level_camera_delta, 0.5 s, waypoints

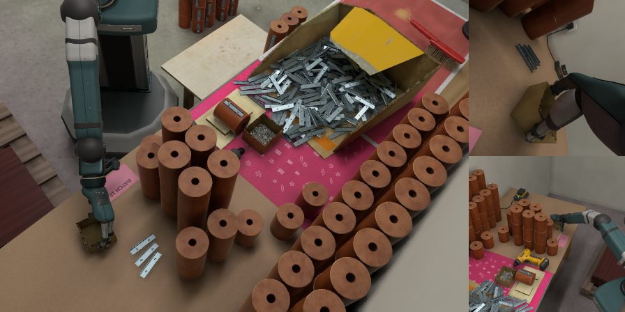R -246 1113 397, -27 88 -40, 55 -19 -81, 86, tips 15 -5 125, 21 99 126, 4 93 126. Camera 1829, 11 85 51, 99 -13 0

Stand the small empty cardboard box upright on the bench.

R500501500500500500510t500484493i500517492m500520496
